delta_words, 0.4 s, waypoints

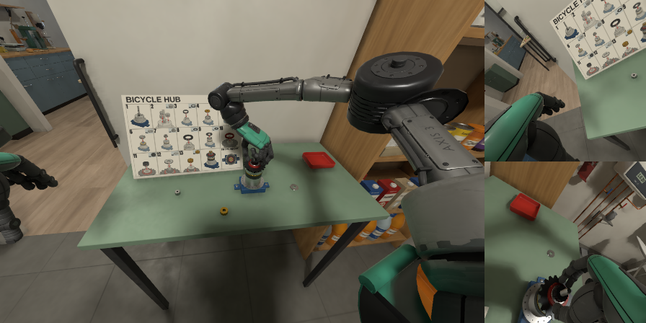R 61 318 430, 0 100 0, 98 0 -19, 32, tips 15 23 124, 24 70 125, 6 70 125, -10 40 66, -21 39 60. L -354 253 178, 0 100 0, 41 0 -91, 96, tips 15 12 123, 21 -106 124, 4 -106 125, -13 -107 122, -28 -104 102. Base. Camera 448, 3 61 79, 100 -6 0

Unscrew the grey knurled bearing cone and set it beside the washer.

R right 0 cw 3 open 1t500500500i500500500m500500500r500500499l500500500 L right 0 B500500500
